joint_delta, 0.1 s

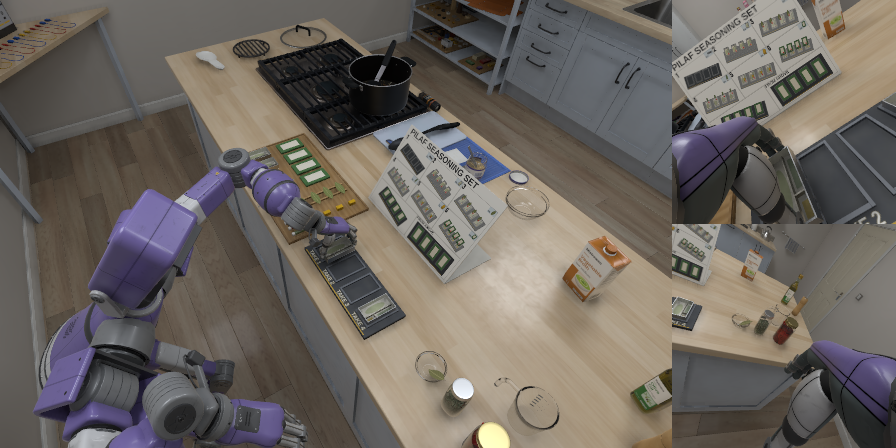R joints 154 72 -76 122 -86 100 -131, 414 -270 1170, 0 0 -100, 100 0 0, 96, tips 15 -12 123, 21 106 124, 4 106 125, -13 107 122. L joints 127 65 -89 117 57 -87 83, 541 288 976, 4 -3 -100, -86 -50 -2, 92, tips 15 8 124, 21 -98 125, 4 -99 125, -13 -99 122. Torso joints 366. Base. Camera 539 -464 1953, 0 66 -75, 100 0 0

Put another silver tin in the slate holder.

L487404510443489486532485t500480503i500512502m500504500r500502500 B500500500
